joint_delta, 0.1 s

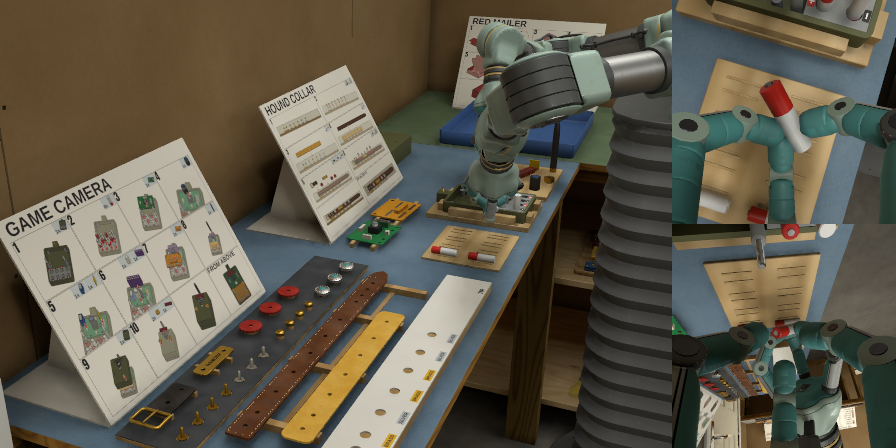R joints 68 20 -69 106 -123 95 84, 419 64 152, -13 50 -86, -83 42 37, 26, tips 0 -21 147, 18 11 146, -18 11 147. L joints 94 57 -124 127 -120 35 -67, 403 155 76, 18 -54 -82, -71 -65 27, 7, tips 0 20 132, 7 -5 132, -5 -5 132. Torso joints 428. Base. Camera 70 1642 663, 37 -85 -38, -92 -40 0

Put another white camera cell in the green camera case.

R490502521480530477446501t500500500i500500500m500500500 L477513490466649329256493t500491495i491506492m510507491 T502 B500500500
